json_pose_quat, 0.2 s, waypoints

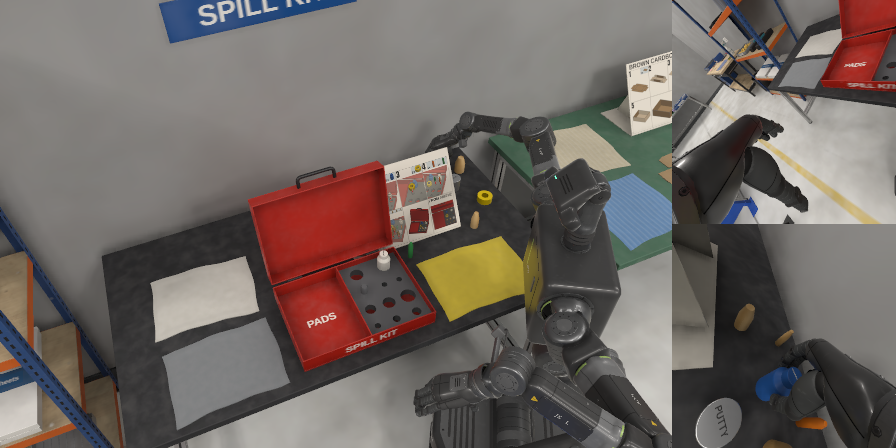R 338 -747 80, 0 0 -100, 100 -8 0, 36, tips 15 22 124, 24 72 125, 6 73 125, -10 41 57, -21 40 52. L 268 394 338, 0 0 -100, -100 0 0, 96, tips 15 12 123, 21 -106 124, 4 -106 125, -13 -107 122, -28 -104 102. Base. Camera 341 983 1484, 17 -68 -71, -98 -19 -5
{"right": {"position": [0.338, -0.747, 0.080], "rotation": [0.001, -0.735, -0.678, -0.002], "gripper": 0.036, "thumb": [0.015, 0.022, 0.124], "index": [0.024, 0.072, 0.125], "middle": [0.006, 0.073, 0.125], "ring": [-0.010, 0.041, 0.057], "little": [-0.021, 0.040, 0.052]}, "left": {"position": [0.268, 0.394, 0.338], "rotation": [0.000, -0.707, 0.707, 0.000], "gripper": 0.096, "thumb": [0.015, 0.012, 0.123], "index": [0.021, -0.106, 0.124], "middle": [0.004, -0.106, 0.125], "ring": [-0.013, -0.107, 0.122], "little": [-0.028, -0.104, 0.102]}, "base": [0.000, 0.000, 0.000]}

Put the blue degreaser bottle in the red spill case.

{"right": {"position": [0.338, -0.748, 0.122], "gripper": 0.021, "thumb": [0.016, 0.045, 0.118], "index": [0.023, 0.059, 0.122], "middle": [0.006, 0.060, 0.122], "ring": [-0.011, 0.042, 0.056], "little": [-0.021, 0.041, 0.051]}, "left": {"rotation": [0.000, -0.707, 0.707, -0.001]}}
